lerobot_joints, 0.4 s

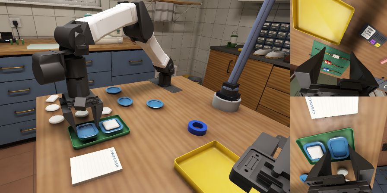R joints 15 50 57 71 84 112, 526 -119 23, 0 10 -99, 99 -13 -1, 53. L joints -1 26 72 83 87 4, 398 294 121, -3 -5 -100, -9 100 -5, 75. Camera 646 284 326, -56 -70 -44, -80 60 6
{"right_j1.pos": 14.7, "right_j2.pos": 49.8, "right_j3.pos": 57.1, "right_j4.pos": 71.5, "right_j5.pos": 84.4, "right_j6.pos": 112.0, "right_grip.pos": 71, "left_j1.pos": -0.9, "left_j2.pos": 26.4, "left_j3.pos": 72.2, "left_j4.pos": 83.0, "left_j5.pos": 87.3, "left_j6.pos": 4.0, "left_grip.pos": 100}

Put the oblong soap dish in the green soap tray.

{"right_j1.pos": 15.3, "right_j2.pos": 49.7, "right_j3.pos": 57.4, "right_j4.pos": 71.2, "right_j5.pos": 85.8, "right_j6.pos": 112.7, "right_grip.pos": 57, "left_j1.pos": -0.9, "left_j2.pos": 26.4, "left_j3.pos": 72.2, "left_j4.pos": 83.0, "left_j5.pos": 87.3, "left_j6.pos": 4.0, "left_grip.pos": 100}
